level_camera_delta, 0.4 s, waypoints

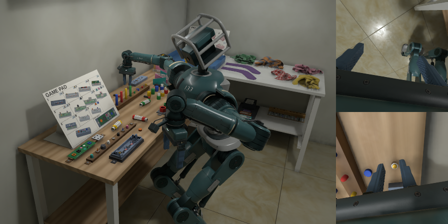R -257 790 2036, 0 100 -2, -95 0 32, 30. L 44 602 879, 0 100 0, -37 0 93, 110. Base. Camera 838, 2 44 90, 100 -5 0

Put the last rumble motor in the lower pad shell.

R498518502500511500500 L500500500 B500500500
